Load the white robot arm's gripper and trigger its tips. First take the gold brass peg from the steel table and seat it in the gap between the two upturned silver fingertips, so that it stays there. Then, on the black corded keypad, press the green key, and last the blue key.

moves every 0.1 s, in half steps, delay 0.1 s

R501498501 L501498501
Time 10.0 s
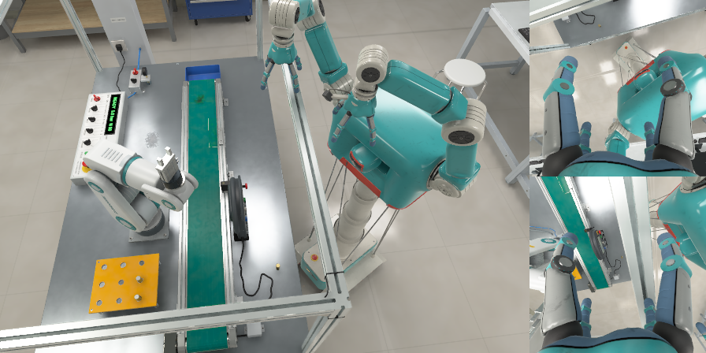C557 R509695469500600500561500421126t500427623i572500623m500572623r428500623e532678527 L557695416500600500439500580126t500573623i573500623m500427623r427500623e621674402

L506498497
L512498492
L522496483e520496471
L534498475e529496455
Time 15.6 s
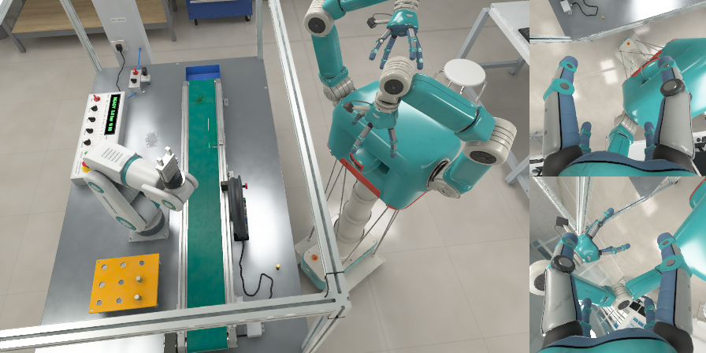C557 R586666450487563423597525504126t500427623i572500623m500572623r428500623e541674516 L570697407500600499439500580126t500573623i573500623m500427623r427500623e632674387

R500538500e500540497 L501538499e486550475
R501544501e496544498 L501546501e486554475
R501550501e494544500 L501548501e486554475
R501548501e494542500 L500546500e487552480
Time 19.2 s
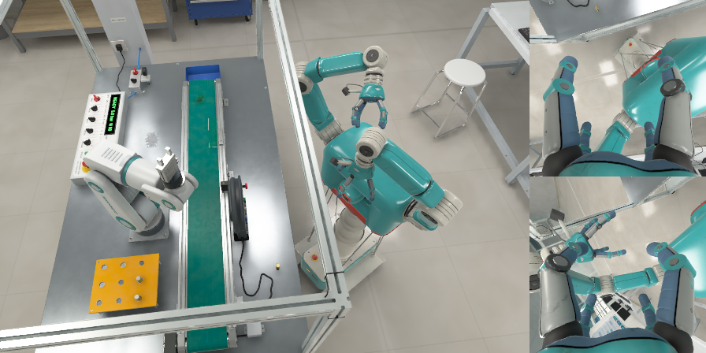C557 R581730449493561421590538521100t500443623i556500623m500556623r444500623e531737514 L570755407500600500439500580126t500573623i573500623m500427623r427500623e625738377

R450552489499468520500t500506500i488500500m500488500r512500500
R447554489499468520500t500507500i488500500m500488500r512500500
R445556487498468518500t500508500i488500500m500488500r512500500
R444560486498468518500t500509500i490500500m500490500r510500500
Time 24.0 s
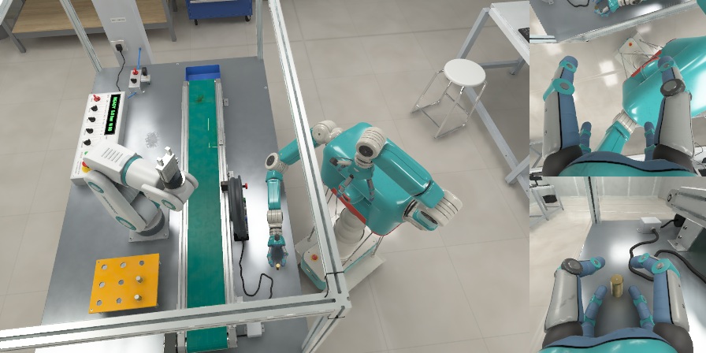C557 R509892386505526404428568514048t500470624i531500623m500531623r469500623e509873510 L570755407500600500439500580126t500573623i573500623m500427623r427500623e624738377

R501504499t500513500i488500500m500488500r512500500
Rt500506500i489500500m500489500r511500500
R501500501t500506500i494500500m500497500r506500500
R500498500t500502499i498500499m500497498r503500498
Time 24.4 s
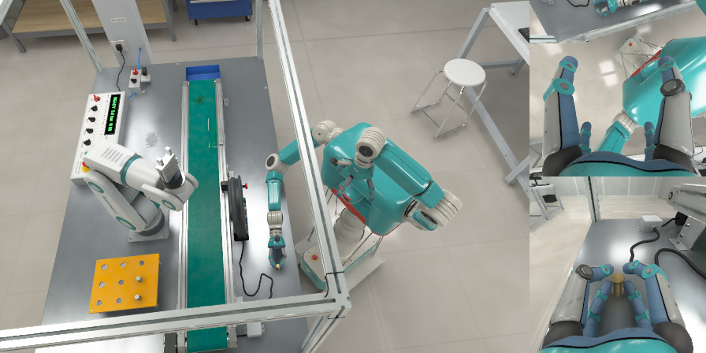C557 R509893386505526404428568514023t500484624i517500624m500520625r480500625e510873510 L570755407500600500439500580126t500573623i573500623m500427623r427500623e624738377

Rt500505498i495500497m500492496r508500496
Rt500506496i492500495m500487494r512500494
hold
Rr512500495
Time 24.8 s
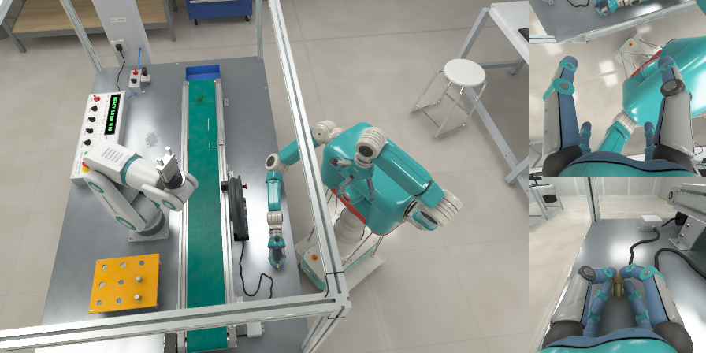C557 R509893386505526404428568515016t500490621i510500620m500519623r481500623e510873509 L570755407500600500439500580126t500573623i573500623m500427623r427500623e624738377

Ri498500499
Rt500501500
Ri499500500
hold
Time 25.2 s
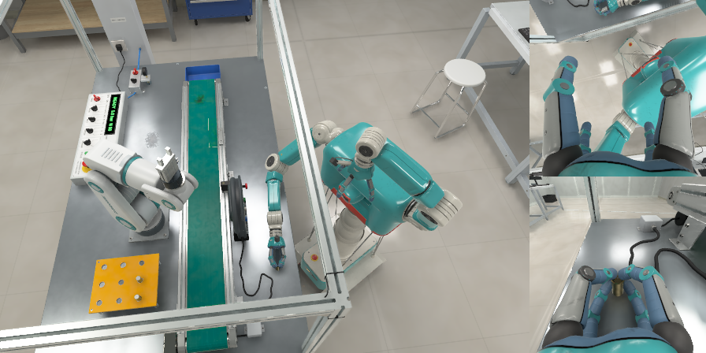C557 R509893386505526404428568515016t500490621i510500620m500519623r481500623e510873509 L570755407500600500439500580126t500573623i573500623m500427623r427500623e624738377

hold
R501492501 L501492501
R501482501e500486500 L503484503e500486500
R501472501e503474500 L503474503e503474500
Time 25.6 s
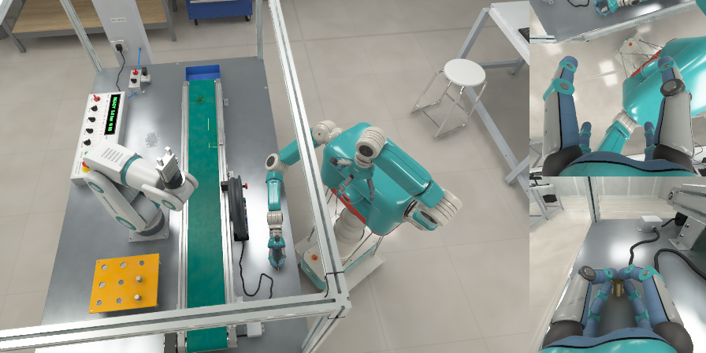C557 R509892386505526404428568515016t500490621i510500620m500519623r481500623e510872510 L570754407500600500439500580126t500573623i573500623m500427623r427500623e624737377

R503464500e504468499 L504466502e504466499
R503458500e507466499 L503460500e501464501
R500450500e507464499 L500450500e498460504
R501446501e507462499 L501446501e504454513
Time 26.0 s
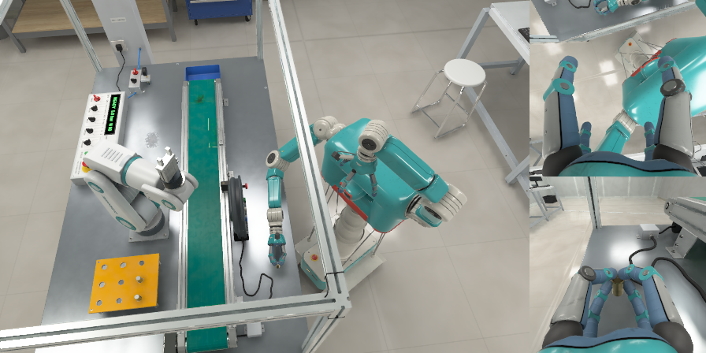C557 R509884386505526404428568515016t500490621i510500620m500519623r481500623e510867510 L570746407500600500439500579126t500573623i573500623m500427623r427500623e625731377

R501452501m499488495e506462500 L503454503e505456509
R501456501m499488495e504462499 L503458503e501460501
R500458500m499488495e503460500 L500458500e500460500
R500458500m499488495e503460500 L500456500e501458501
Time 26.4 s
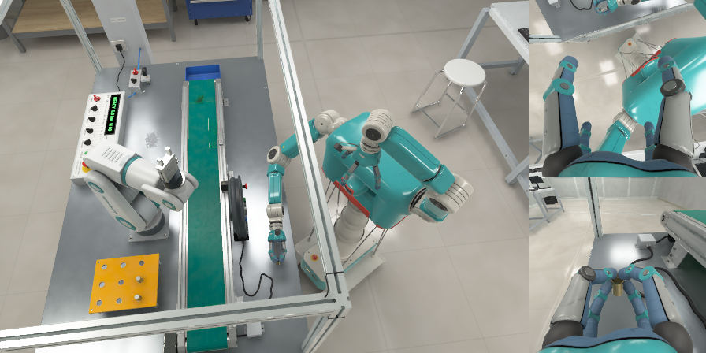C557 R509873386505526404428568515016t500490621i510500620m500519623r481500623e512856510 L570735407500600500439500580126t500573623i573500623m500427623r427500623e625719379

R501456501m499488495e503460500 L501456501e503458503
R501458501m499488495r512501495e503460500 L501460501e500460500
R503456500i498501499m499488495r512501495e503462500 L501458501e501460501
R503458500i498501499m499488495r512501495e503462500 L501458501e500460500
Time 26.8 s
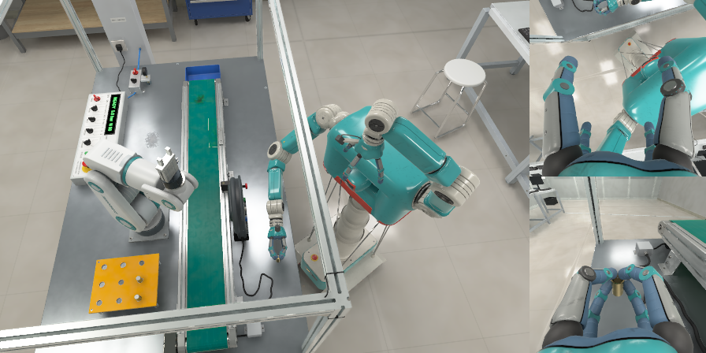C557 R509866386505526404428568515016t500490621i510500620m500519623r481500623e512849510 L570728407500600500439500580126t500573623i573500623m500427623r427500623e625712379

R501456501i499501499m499488495r512501495e503462500 L501456501e501458501
R501456501i499501499m499488495r512501495e503460500 L503458500e501460499
R501458501i499501500m499488495r512501495e501460499 L503460500e499462496
R500458500i499501500m499488495r512501495e503462500 L501458501e500460500
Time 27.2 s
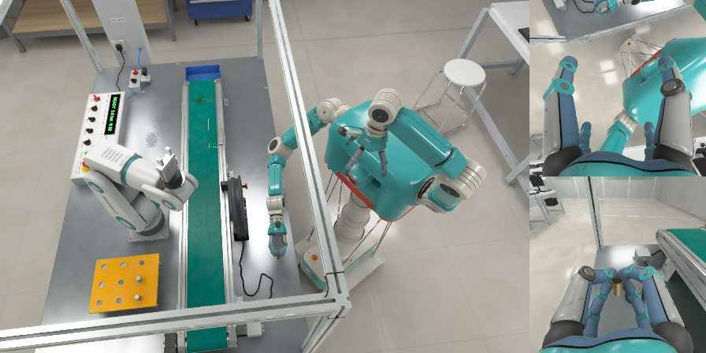C557 R509857386505526404428568514016t500490621i510500620m500519623r481500623e513841510 L570719407500600500439500580126t500573623i573500623m500427623r427500623e625703380

R500456500i499501500m499488495r512501495e504462499 L501456501e501458504
R501458501i498501499m499488495r512501495e503462500 L503458503e499460499
R503460503i498501499m499488495r512501495e503460500 L501460501e499462496
R501456501i499501499m499488495r512501495e503460500 L501456499e501458501
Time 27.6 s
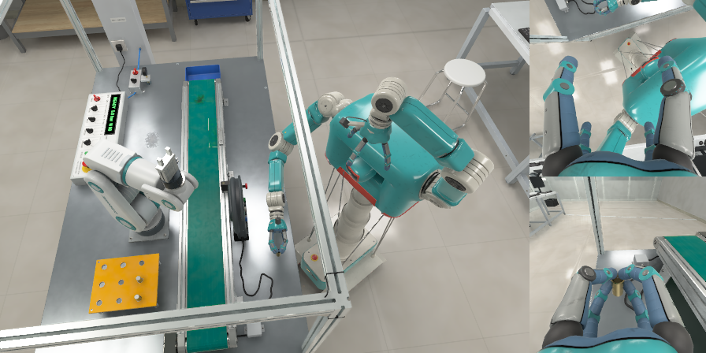C557 R509848386505526404428568514016t500490621i510500620m500519623r481500623e514832509 L570710407500600500439500580126t500573623i573500623m500427623r427500623e625694380

R501454499i499501500m499488495r512501495e503460500 L501454501e503456503
R501456501i499501500m499488495r512501495e501460499 L503456503e500458500
R501456501i499501500m498488495r512501495e503462500 L503458503e499460499
R501456501i498501499m498488495r512501495e503462500 L501458501e500460500
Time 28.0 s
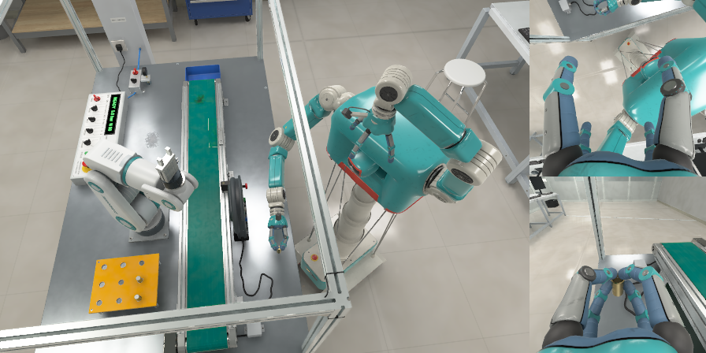C557 R509838386505526404428568515016t500490621i510500620m500519623r481500623e514822509 L570700407500600500439500580126t500573623i573500623m500427623r427500623e625683380

R501458501i498501499m498488495r512501495e503462500 L500458500e499460499
R501464501i499501499m498488495r512501495e503460500 L501464501e496464490
R500472500i499501499m498488495r512501495e501464499 L503474500e499468487
R501480499i499501500m498488495r512501495e503478497 L503482500e502478493
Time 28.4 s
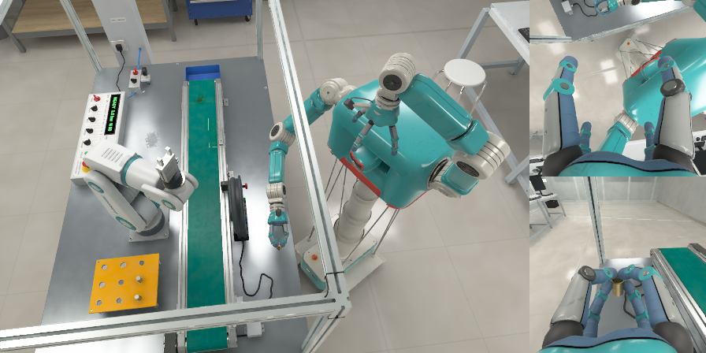C557 R509831386505526404428568515016t500490621i510500620m500519623r481500623e515813509 L570692407500600500439500580126t500573623i573500623m500427623r427500623e625675378

Ri499501500m498488495r512501495e503494500
Ri499501500m498488495r512501495
Ri499501499m498488495r512501495
Ri499501499m498488495r512501495
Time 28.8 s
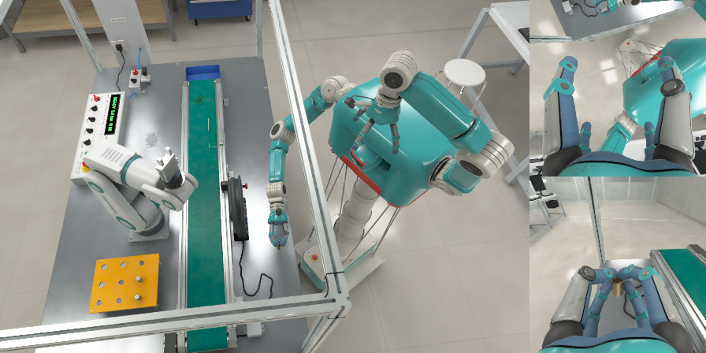C557 R509830386505526404428568515016t500490621i510500620m500519623r481500623e515813509 L570692407500600500439500579126t500573623i573500623m500427623r427500623e625674378

Ri499501499m498488495r512501495
R501494501i499501500m498488495r512501495
R494486505i499501500m498488495r512501495
R485474508500502500500i499501500m498488495r512501495
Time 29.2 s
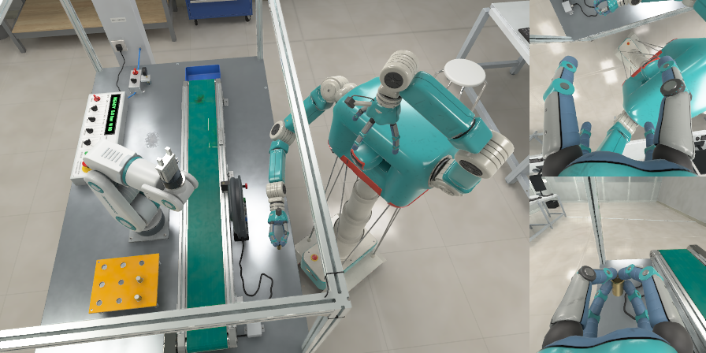C557 R509829386505526404428568515016t500490621i510500620m500519623r481500623e515813509 L570692407500600500439500580126t500573623i573500623m500427623r427500623e625674378

R473452511500504500500i499501499m498488495r512501495
R461436516500506500500i499501499m498488495r512501495
R451420520499508499500i499501500m498488495r512501495
R448414523499510499500i499501500m498488495r512501495
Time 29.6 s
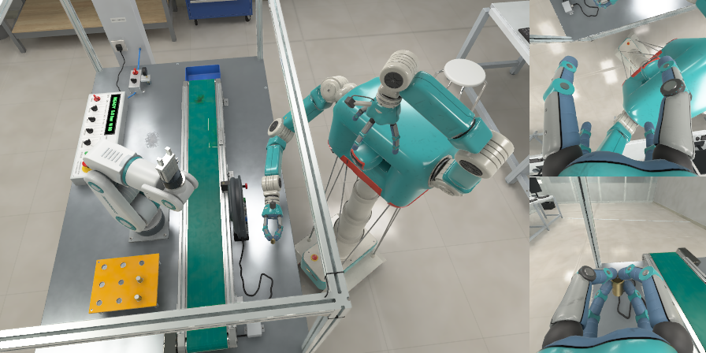C557 R501819388502526403429568517016t500490621i510500620m500519623r481500623e513811511 L570692407500600500439500580126t500573623i573500623m500427623r427500623e625674378

R445408525500510500500i499501500m498488495r512501495
R445408525500510500500i499501499m498488495r512501495
R446406524500512500500t500501500i499501499m498488495r512501495
R446406527500514500500i499501499m498488495r512501495
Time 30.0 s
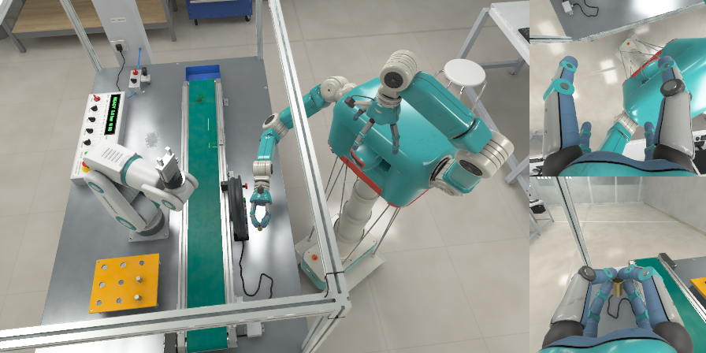C557 R489799394495526404431569522016t500490621i510500620m500519623r481500623e507805514 L570692407500600500439500580126t500573623i573500623m500427623r427500623e625674378

R448404528499514501500i499501500m498488495r512501495
R449406530499514501500i499501500m498488495r512501495
R452406530500514500500i499501500m498488495r512501495
R452404533500514500500i499501499m498488495r512501495
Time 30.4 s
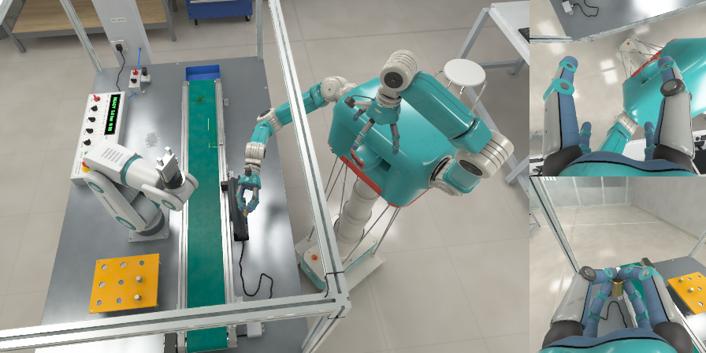C557 R477779400484526405433569529016t500490621i510500620m500519623r481500623e501798515 L570692407500600500439500580126t500573623i573500623m500427623r427500623e625674378

R453406537500516500500i499501499m498488495r512501495
R454408539500516500500i499501499m498488495r512501495
R457408539500516500500i499501500m498488495r512501495
R455406540500516500500i499501500m498488495r512501495
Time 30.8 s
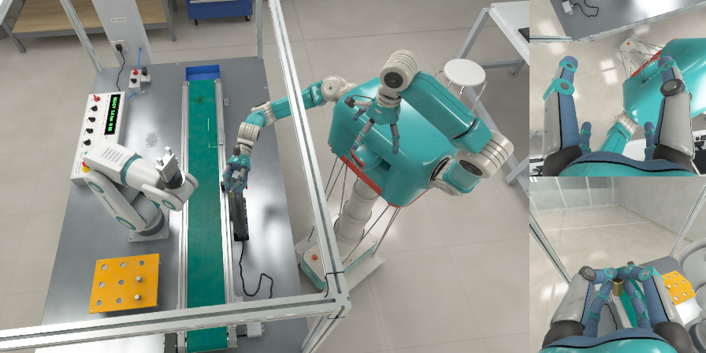C557 R466760407474526407437569537016t500490621i510500620m500519623r481500623e494788516 L570692407500600500439500580126t500573623i573500623m500427623r427500623e625674378

R454408542501518501500i499501500m498488495r512501495
R452410543501518501500i499501499m498488495r512501495
R453416540500518500500i499501499m498488495r512501495
R451418539500518500500i499501499m498488495r512501495
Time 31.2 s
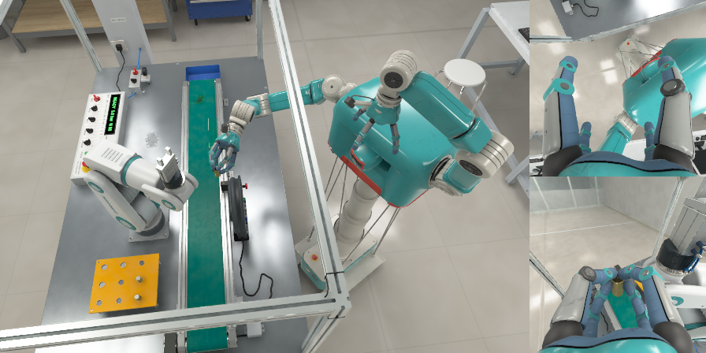C557 R454738417460526412443568546016t500490621i510500620m500519623r481500623e488772517 L570692407500600500439500580126t500573623i573500623m500427623r427500623e625674378

R450428534500518500500i499501500m498488495r512501495
R450434531499518501500i500501500m498488495r512501495
R451446526499516501500i499501500m498488495r512501495
R451456520500514500500i499501500m498488495r512501495
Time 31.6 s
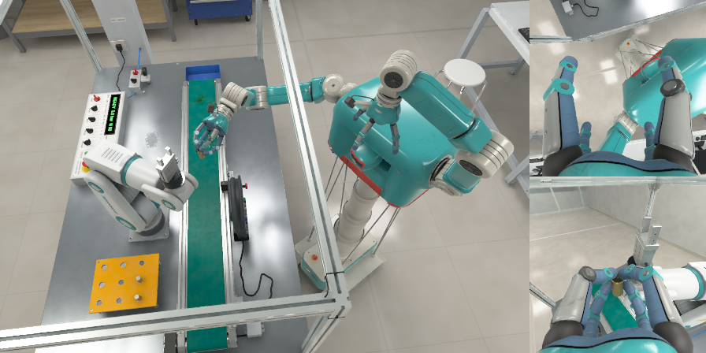C557 R442725424449526418450568553016t500490621i510500620m500519623r481500623e486762516 L570692407500600500439500580126t500573623i573500623m500427623r427500623e625674378

R457466515500512500500i499501500m498488495r512501495
R464474511500510500500i499501499m497488495r512502495
R477484507500508500500i499501499m497488495r512502495
R488490505i499501499m497488495r512502495
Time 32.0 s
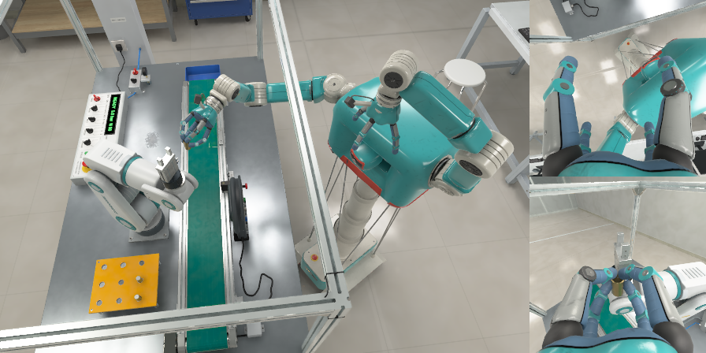C557 R434719426444526422454568556016t500490621i510500620m500519623r481500623e485758514 L570692406500600500439500580126t500573623i573500623m500427623r427500623e625674378

R494494503499502501500i500502500m497488495r512502495
Ri500502500m497488495r512502495
Ri500502500m497488495r512502495
Ri499502500m497488495r512502495
Ri499502500m497488495r512502495
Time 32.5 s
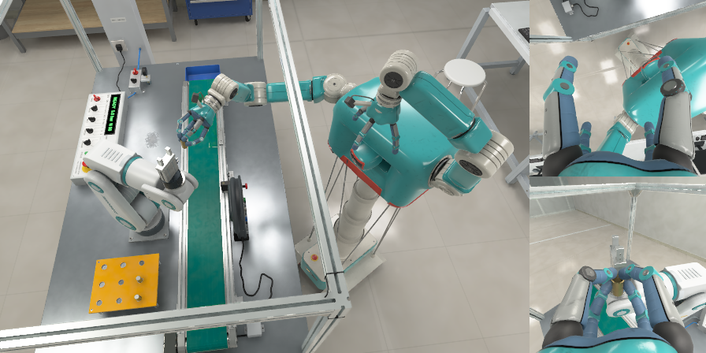C557 R433719426442526422454569557016t500490621i510500620m500519623r481500623e485757514 L570692407500600500439500580126t500573623i573500623m500427623r427500623e625674378

Ri499502500m497488495r512502495
Ri499502499m497488495r512502495
Ri499502499m497488495r512502495
R504496502i500502499m497488495r512502495
Ri500502500m497488495r512502495
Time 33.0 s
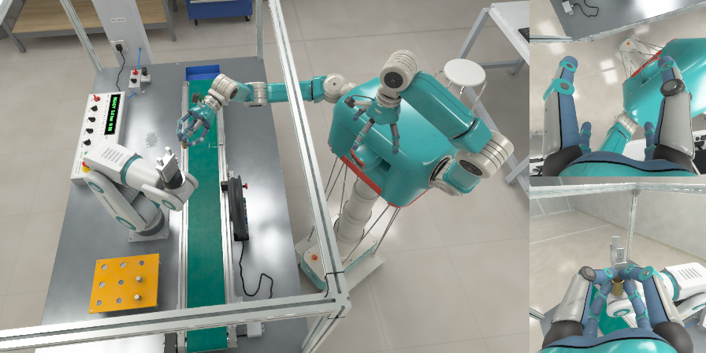C557 R433719426442526422454569557016t500490621i510500620m500519623r481500623e485757514 L570692407500600500439500580126t500573623i573500623m500427623r427500623e625674378

Ri500502500m497488495r512502495
Ri499502500m497488495r512502495
Ri497500499m498488495r512502495
Rt499501499i499500500m497488495r512502495
R503492500t499501499m497488495r512502495
R500486497t499501499m497488495r512502495
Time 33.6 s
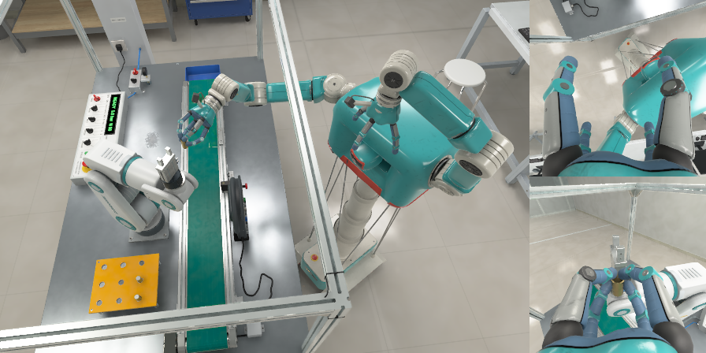C557 R433719426442526422454569557016t500490621i510500620m500519623r481500623e485757514 L570692407500600500439500580126t500573623i573500623m500427623r427500623e625674378

R496476493t499501499m497488495r512502495e498484480
R493464490m497488495r512502495e499478472
R491456487m497488495r512502495
R490452482t499501500m497488495r512502495
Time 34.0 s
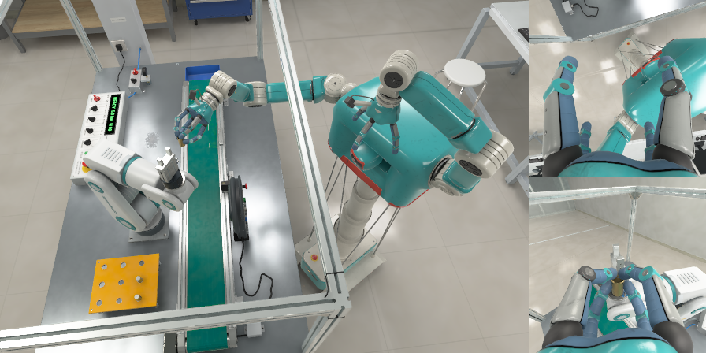C557 R431713424442526422454569557016t500490621i510500620m500519623r481500623e485754510 L570692407500600500439500579126t500573623i573500623m500427623r427500623e625674378

R486454478t499501500m497488495r512502495
R480462475t499501500m497488495r512502495
R479474471m497488495r512502495
R476484468t499501499m497488495r512502495
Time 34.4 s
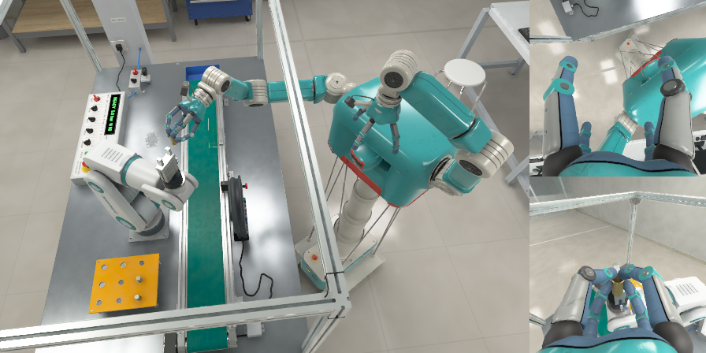C557 R427705419442526422454569557016t500489621i510500620m500519623r481500623e486745503 L570691407500600500439500580126t500573623i573500623m500427623r427500623e625674378

R478492469t499501499m497488495r511502495
R480498472t499501499m497488495r511502495
R486504478t499501500m497488495r512502495
R491510487t499501500m497488495r512502495
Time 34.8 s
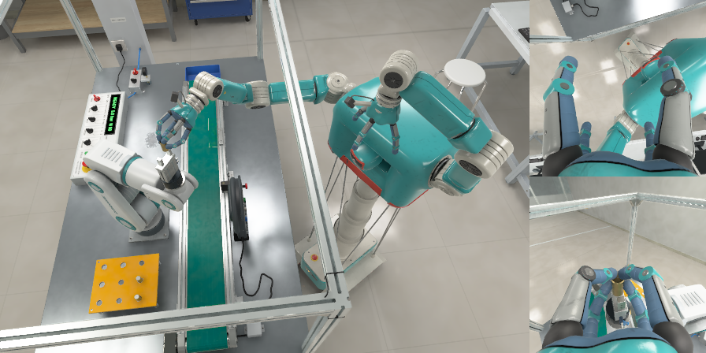C557 R422705412442526422454569557016t500490621i510500620m500519623r481500623e487740495 L570692406500600500439500580126t500573623i573500623m500427623r427500623e625674378

R496518496t499501500m497488495r511502495
R500522500t499501499m497488495r511502495
R501522501t499501499m497488495r511502495
R501520501t499501499m497488495r511502495
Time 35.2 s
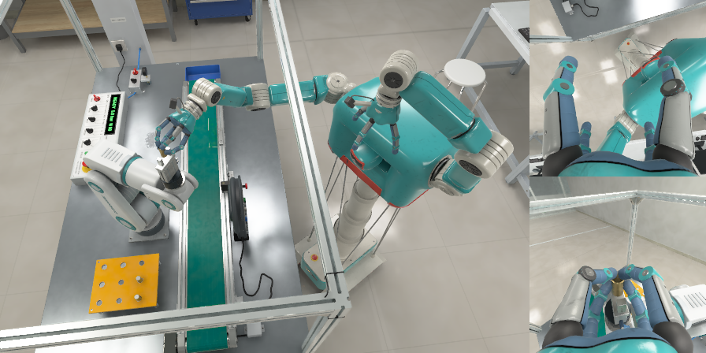C557 R421709410442526422454569557016t500490621i510500620m500519623r481500623e487742494 L569692407500600500439500580126t500573623i573500623m500427623r427500623e625674378

R501516501t499501500i499500499m497488495r511502495
R503514500m497488495r511502495
R504508502t499501500m497488495r511502495
R503504503t499501499m497488495r511502495
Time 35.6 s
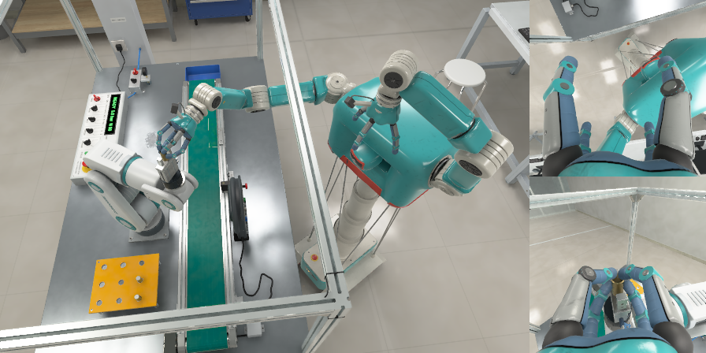C557 R421713410442526422454569557016t500490621i510500620m500519623r481500623e487745496 L570692407500600500439500580126t500573623i573500623m500427623r427500623e625674378

Rt499501499m497488495r511502495
Rm497488495r511502495
Rt499500500m497488495r511502495
Rt499500500m497488495r511502495
Rt499501500m497488495r511502495
Ri499500500m498494498r506501498
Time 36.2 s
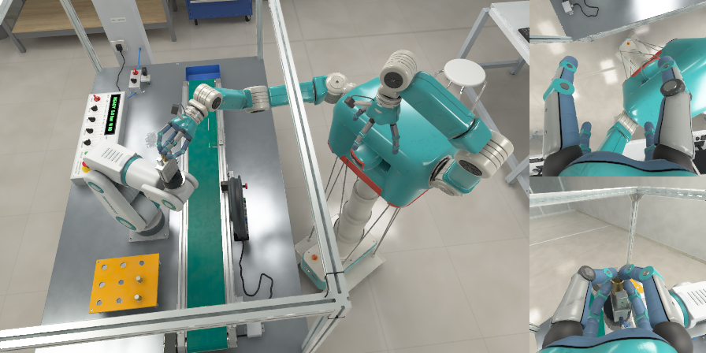C557 R421714410442526422454569557016t500489621i510500620m500519623r481500623e487746496 L570692407500600500439500580126t500573623i573500623m500427623r427500623e625674378

R503498500t500500499i499500500m500499500r501500500
Rt500498500i502500500m500501500r499500500
Rt500497500i503500500m500503500r498500500
Rt500495500i505500500m500504499r496500499
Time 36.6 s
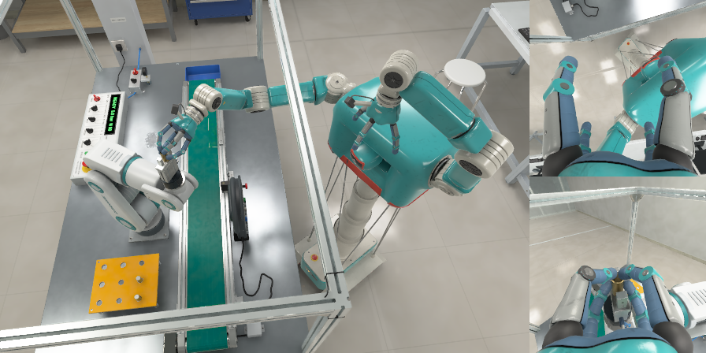C557 R421714410442525422454569557018t500489621i510500620m500520624r479500624e487746496 L570692407500600500439500580126t500573623i573500623m500427623r427500623e625674378

Rt500490501i510500501m500508499r492500499
Rt500486501i514500502m500511499r489500499
Rt500488502i513500503m500506500r494500500
Rm500502500r498500500
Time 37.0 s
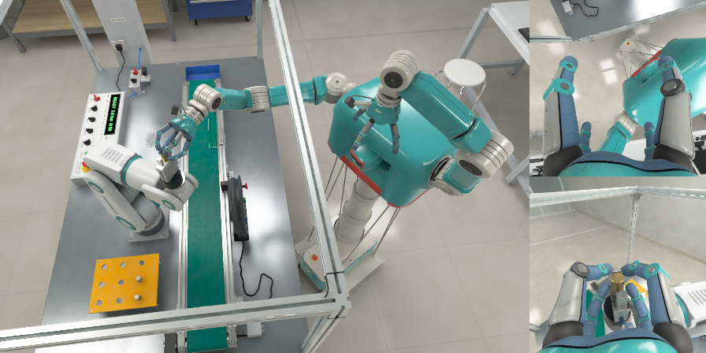C557 R421714410442526422454569557036t500479622i519500621m500527623r473500623e487746496 L570692407500600500439500580126t500573623i573500623m500427623r427500623e625674378

Ri505500501
hold
Rt500499500
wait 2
R505496509t500491500i509500500m500508500r492500500
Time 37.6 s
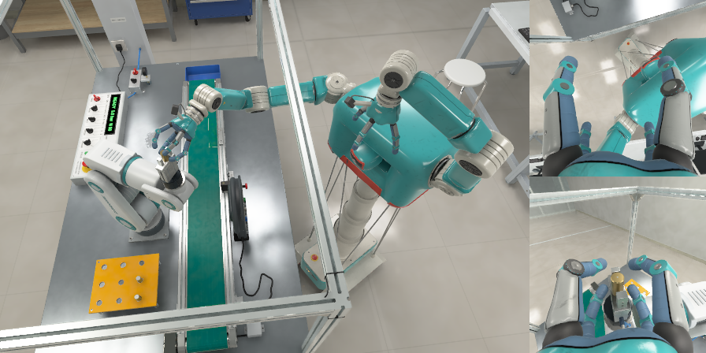C557 R421714410442526422454569557045t500471623i529500623m500530623r470500623e487746496 L570692407500600500439500580126t500573623i573500623m500427623r427500623e625674378

R510494518t500483500i517500500m500516500r484500500
R515494532t500477500i524500500m500523500r477500500
R522496542t500475500i527500500m500527500r473500500
R527504551497498500500t500473500i528500500m500528500r472500500e493532546
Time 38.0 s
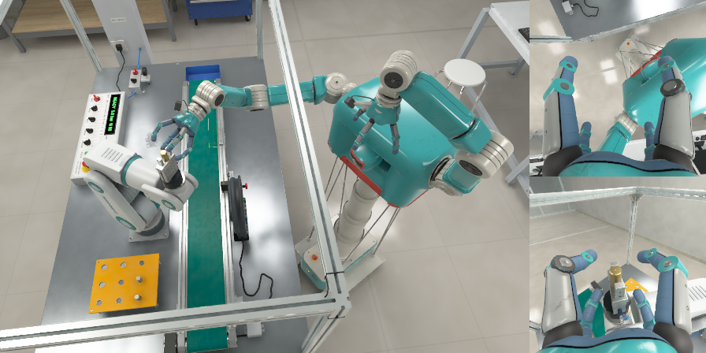C557 R423714415442526423454568557083t500451624i547500623m500547623r453500624e486748499 L570692406500600500439500580126t500573623i573500623m500427623r427500623e625674378

R535514554493496498500t500480499i521500499m500521499r479500499e497550554
R545534553487492498500i512500499
R551550548485488498500
R559566538482486498500t500499500m500501500
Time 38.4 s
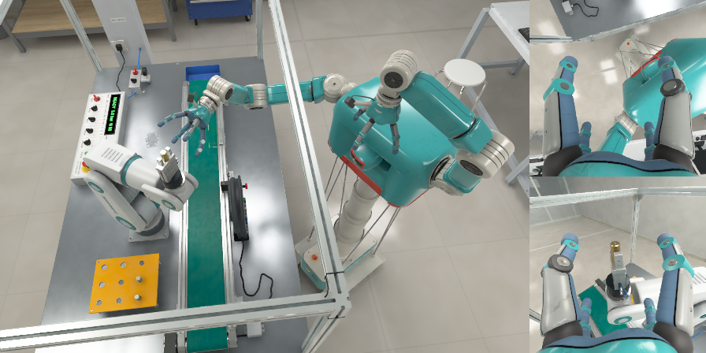C557 R431720426446521419453573550126t500427623i572500623m500572623r428500623e485758512 L570692407500600500439500580126t500573623i573500623m500427623r427500623e625674378

R564574529482484498500
R568580519485484498500
R569582513485484498500
R569582511485486498500
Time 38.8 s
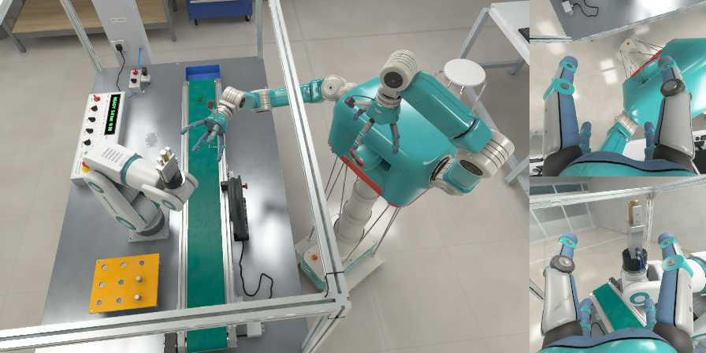C557 R447739432457509410449580533126t500427623i573500623m500573623r427500623e493783529 L570692407500600500439500580126t500573623i573500623m500427623r427500623e625674378

R568584509483488496500e558592531
R566584510483488496500e565590527
R567586512485490495500e572582532
R567584512485494495500
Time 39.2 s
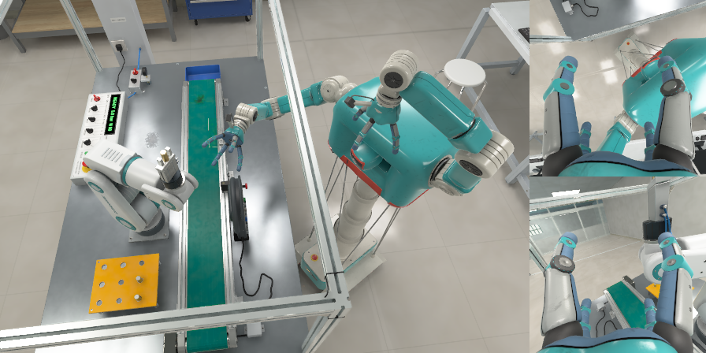C557 R460756434464500407449584520126t500427623i573500623m500573623r427500623e503798534 L570692407500600500439500579126t500573623i573500623m500427623r427500623e625674378

R567584512486496494500
R567586515485498492500
R566586516485500492500
R564588515486504491500
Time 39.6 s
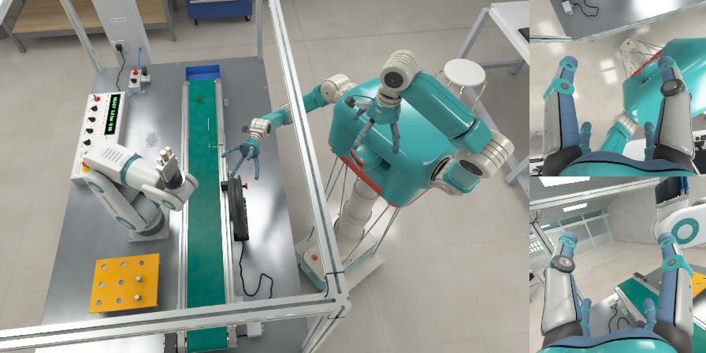C557 R474775437466492406454588509126t500427623i573500623m500573623r427500623e522813541 L570691407500600500439500580126t500573623i573500623m500427623r427500623e625674378

R563586513488506489500
R562588512491508490500
R559590512492510488500
R553592511492512485500
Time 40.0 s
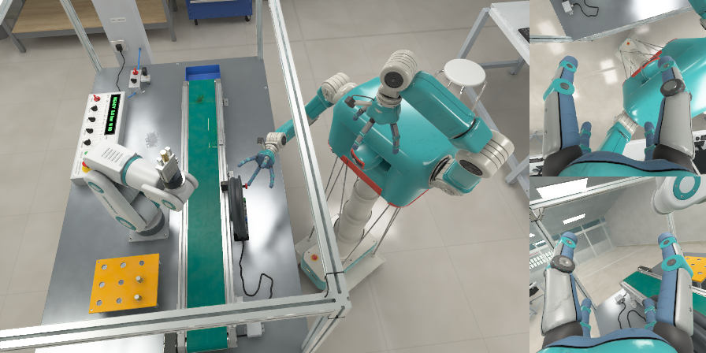C557 R487794440460487409461592504126t500427623i573500623m500573623r427500623e545822546 L570691407500600500439500580126t500573623i573500623m500427623r427500623e625674378

R548596508494514484500
R541598504495516486500
R535602500497516484500
R526602498499516484500
